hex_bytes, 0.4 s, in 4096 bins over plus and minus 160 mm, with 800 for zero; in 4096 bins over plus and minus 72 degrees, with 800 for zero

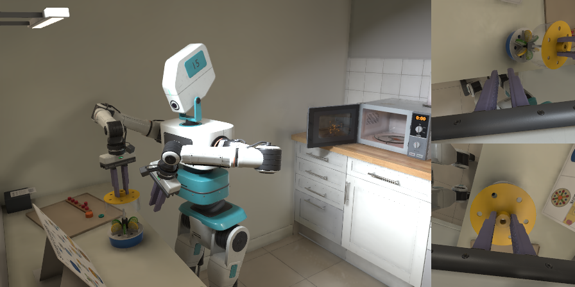R -391 562 1309, 0 100 0, -72 0 -69, 28. L -234 555 1170, -34 86 37, -59 -50 63, 20. Base. Camera 778, -1 27 96, 100 3 0

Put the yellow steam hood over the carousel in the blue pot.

804806A69800800800CFA800800800800800800D81800800800
